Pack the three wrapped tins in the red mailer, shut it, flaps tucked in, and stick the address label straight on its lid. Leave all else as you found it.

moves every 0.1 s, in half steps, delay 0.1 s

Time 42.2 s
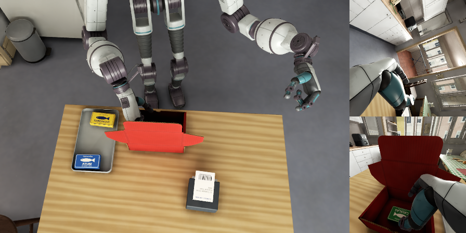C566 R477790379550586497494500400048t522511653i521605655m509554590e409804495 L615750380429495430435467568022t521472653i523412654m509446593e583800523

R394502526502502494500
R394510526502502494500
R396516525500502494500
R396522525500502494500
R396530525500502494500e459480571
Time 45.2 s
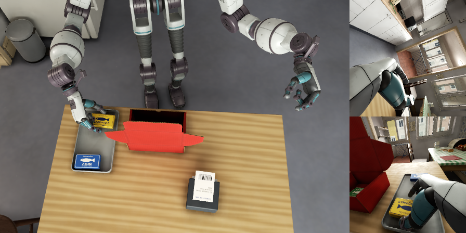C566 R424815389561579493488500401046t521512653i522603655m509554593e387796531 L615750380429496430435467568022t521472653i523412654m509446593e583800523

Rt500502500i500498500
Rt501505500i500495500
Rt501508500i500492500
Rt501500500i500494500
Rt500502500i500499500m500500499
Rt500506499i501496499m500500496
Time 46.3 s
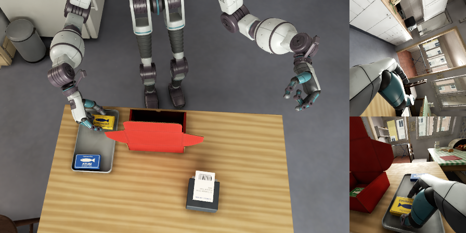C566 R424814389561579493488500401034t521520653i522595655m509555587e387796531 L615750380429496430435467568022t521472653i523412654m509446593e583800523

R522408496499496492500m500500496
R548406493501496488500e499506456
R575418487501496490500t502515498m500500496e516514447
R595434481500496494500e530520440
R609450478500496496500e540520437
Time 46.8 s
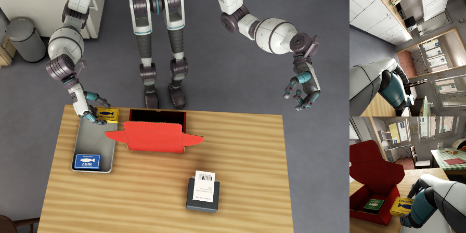C566 R436793387566575494491501400034t521520653i521594654m509555581e386796522 L615750380429495430434467568022t521472653i523412654m509446593e583800523

R613462480500496498500m500501498e548522436
R615468480500496500500e553522434
R617476480500496502500e560520436
R619478478498498504500e565518433
R617482478498498506500e568514435
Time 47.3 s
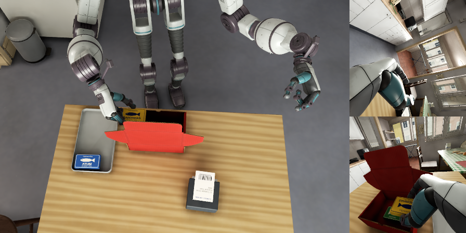C566 R465785381566575497494501400035t521520653i521595654m509556579e398802506 L615750380429495430434467568022t521472653i523412654m509446593e583801523

R607494482498498506500e564512445
R591500484498496506500e557508456
R557518490498498506500e537504481
R526528496
R504526500500500502500
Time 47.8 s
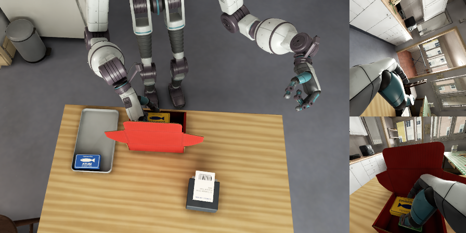C566 R487786377562579497496500400035t522520653i521595654m509556578e413804493 L615750380429495430435467568022t521472653i523412654m509446593e583800522

hold
hold
hold
R498524494
R497550490
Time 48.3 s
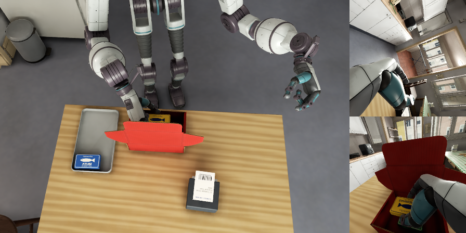C566 R487788377561579498496500400035t522520653i521595654m509556578e413805495 L615750380429496430435467568022t521472653i523412654m509446593e583800523

R497572492
R498572496
R500566498
R500556500
R500540500
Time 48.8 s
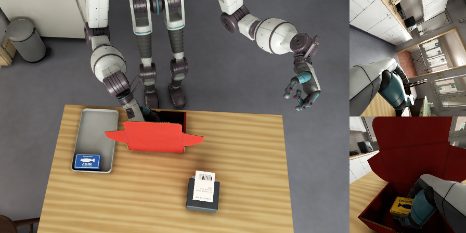C566 R487805376562579498496500400035t522520653i521595654m509556578e412805501 L615750380429496430435467568022t521472653i523412654m509446593e583800523

R500528500
R500514500
hold
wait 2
R500498500t500507499i501493499
R500490500t499500500i500499500
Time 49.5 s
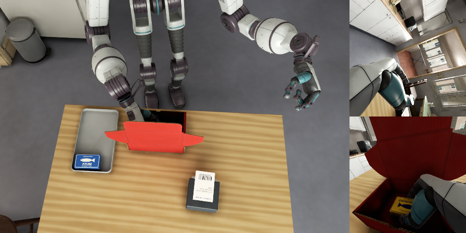C566 R487811376561579498496500400035t522520653i521595654m509556578e412805504 L615750380429496430435467568022t521472653i523412654m509446593e583800523

R500462500t500499500i500501500
R498434500
R498420502502500500500t501500500i500501500
R494426504506502504500t500498500i500503500m500499504
R475436512515508507500t500495500i500506500m500499508
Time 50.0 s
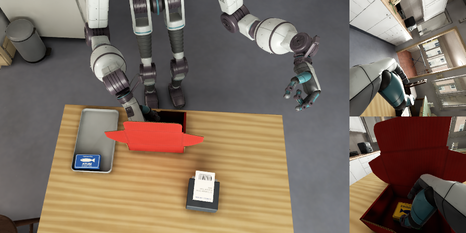C566 R486800376562579498496500400037t521518653i521596654m509556578e413805499 L615750380429495430435467568022t521472653i523412654m509446593e583800522

R449446520523514510500t500492500i500509500m500498509
R418462526525516512500m500500508
R396474525525512510500m500500506
R383486520521508507500m500501504
R380492508516504505500e442482496
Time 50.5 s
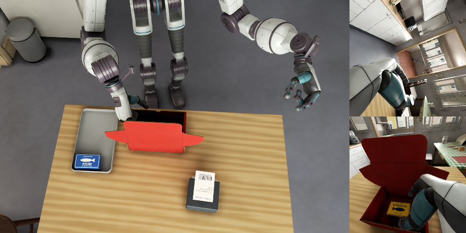C566 R471787381556583505485516402049t522510653i521605654m509554590e407803492 L615750380429495430435467568022t521472653i523412654m509446593e583800523

R379502491512500503500m500500501
R384508472508496499500m500500501
R390512452502494496500
R397518435496494496500
R408522422492492495500
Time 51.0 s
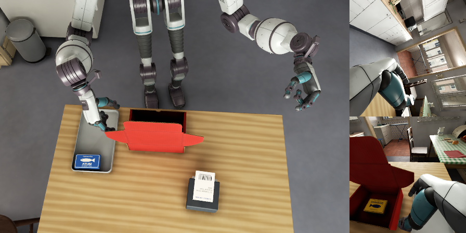C566 R442787378556582512485524404050t521510653i521606654m509554593e393798491 L615750380429495430435467568022t521472653i523412654m509446593e583800523

R418524416486492495500e482484469
R426526411482492495500e492488467
R432534411480490495500
R440540414475490494500
R448548423475490494500
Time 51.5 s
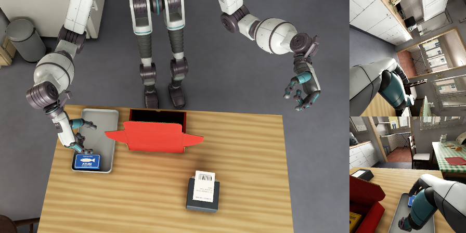C566 R421793356559580508495514401050t521510653i521606654m509554593e387793482 L615750380429496430435467568022t521472653i523412654m509446593e583801523

R469552452480494495500
R489550481488498497500
R502534498
hold
hold
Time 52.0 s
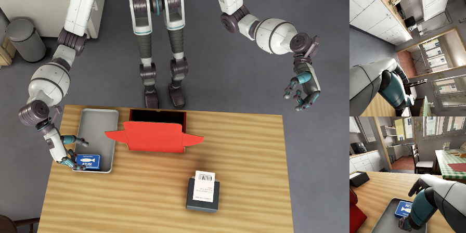C566 R413805345562578500500500400050t521510653i521606654m509554593e389793480 L615750380429496430435467568022t521472653i523412654m509446593e583801523

hold
hold
hold
R500512494i500499500
R497526488500502500500t500504500i500495500m500500499
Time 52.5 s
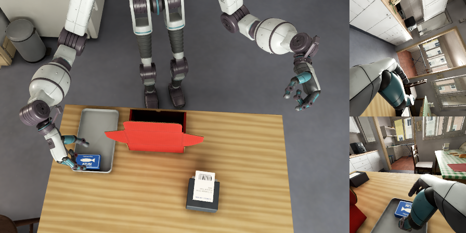C566 R414805345562579500500500400050t521510653i521606654m509554593e389793480 L615750380429496430435467568022t521472653i523412654m509446593e583801522

R497530490t500501500i500498500m499500500
R500524494t500503500i500497500
R500520498t500501500i500501500m500500501
R500518502
R501510510i500501500
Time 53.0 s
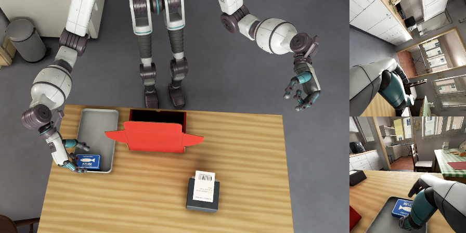C566 R413811344562579499499500400045t522513653i521602654m508554593e390794480 L615750380429496430435467568022t521472653i523412654m509446593e583801522

R501504518
R500502522
R500502524e506508522
R500500522
R501502520
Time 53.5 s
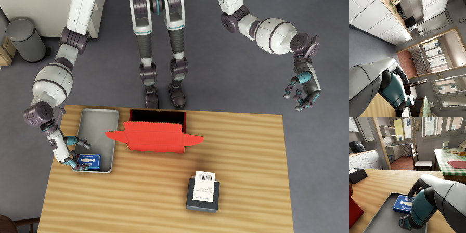C566 R413812348562579499499500400046t522513653i521604654m508554593e391795484 L615750380429496430435467568022t521472653i523412654m509446593e583800523

R501506512
R500510502i500499500
R500516496
R502518496
R502518498i499499501
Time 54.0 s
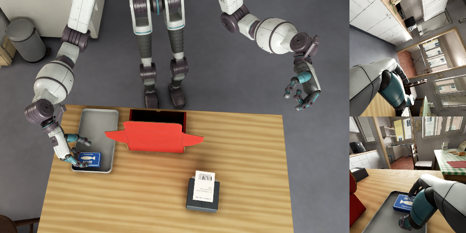C566 R413813350562579498499499400046t522513653i522603654m508554593e391796486 L615750380429495430435467568022t521472653i523412654m509446593e583800523

hold
Ri498500500
Ri497500500
R504514500i497501500
R504502498
R506490496i497501500
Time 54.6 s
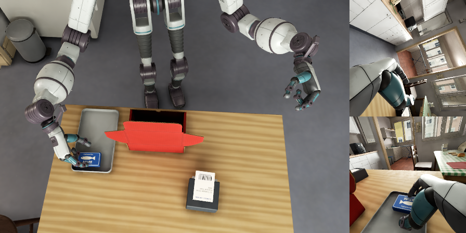C566 R413813350562578497499497400045t522513653i523602655m508554593e391796487 L615750380429495430435467568022t521472653i523412654m509446593e583800523

R505490486i497501500
R502496478
R501506482i500500499
R499512492i501500500
R500512500i501500500
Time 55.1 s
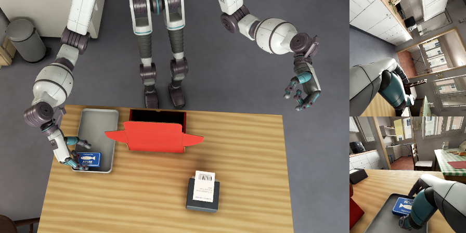C566 R414812347562579499499500400046t522513653i520603655m508554593e391795483 L615750380429496430434467568022t521472653i523412654m509446593e583800522

R500510506
R501514508
R500514504
R500510502
hold
